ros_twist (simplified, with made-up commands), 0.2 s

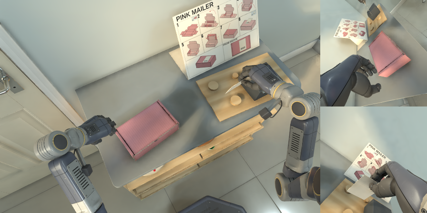R 483 -297 193, 50 2 -87, 87 3 50, 0, tips 16 45 122, 23 54 125, 5 56 124, -12 49 120, -28 53 109. L 555 228 137, 22 2 -97, -19 98 -2, 30, tips 15 -25 125, 21 -69 125, 4 -70 125, -13 -70 121, -28 -72 109. Base. Camera 190 149 915, 43 -17 -89, -46 -88 -6

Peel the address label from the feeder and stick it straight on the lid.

right_twist: {linear: {x: 0.027, y: 0.254, z: -0.011}, angular: {x: -0.01, y: 0.01, z: 0.10}}
right_gripper: {position: 0.000}
right_thumb: {thumb_x: 0.000, thumb_y: 0.000, thumb_z: 0.000}
right_index: {index_x: 0.000, index_y: 0.000, index_z: 0.000}
right_middle: {middle_x: 0.000, middle_y: 0.000, middle_z: 0.000}
right_ring: {ring_x: 0.000, ring_y: 0.000, ring_z: 0.000}
right_little: {little_x: 0.000, little_y: 0.000, little_z: 0.000}
left_twist: {linear: {x: 0.000, y: 0.000, z: 0.000}, angular: {x: 0.00, y: 0.00, z: 0.00}}
left_gripper: {position: 0.030}
left_thumb: {thumb_x: 0.000, thumb_y: 0.000, thumb_z: 0.000}
left_index: {index_x: 0.000, index_y: 0.000, index_z: 0.000}
left_middle: {middle_x: 0.000, middle_y: 0.000, middle_z: 0.000}
left_ring: {ring_x: 0.000, ring_y: 0.000, ring_z: 0.000}
left_little: {little_x: 0.000, little_y: 0.000, little_z: 0.000}
cmd_vel: {linear: {x: 0.000, y: 0.000}, angular: {z: 0.00}}
